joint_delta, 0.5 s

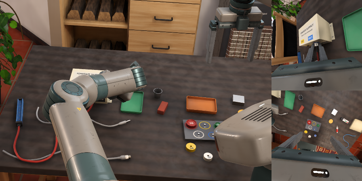R joints 120 24 -105 67 -64 98 -139, 700 -174 314, 0 0 -100, 0 -100 0, 128. L joints 95 16 -114 69 52 -75 44, 883 243 58, 60 46 -66, -12 -76 -64, 17. Torso joints 597. Camera -367 334 1015, 79 -16 -60, -16 -99 5

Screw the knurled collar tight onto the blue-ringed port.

R500501500503500499502500 L476411395451403396495514 T501
